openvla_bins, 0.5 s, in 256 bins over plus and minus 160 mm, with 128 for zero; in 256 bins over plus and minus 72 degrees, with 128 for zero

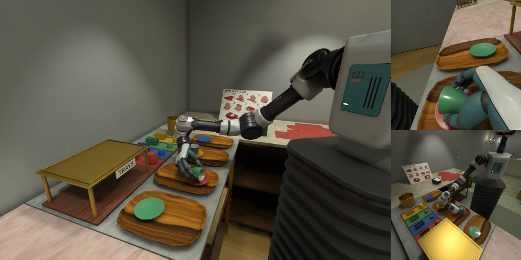R 8 175 737, 62 76 -20, -56 26 -79, 44, tips 14 16 124, 25 76 125, 7 75 125, -10 40 59, -21 39 54. Base. Camera 445, 2 -95 -32

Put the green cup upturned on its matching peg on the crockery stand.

112 92 130 138 120 146 81 127 118 132 128 134 130 128 133 130 128 129 126 128 129 127 128 128 128
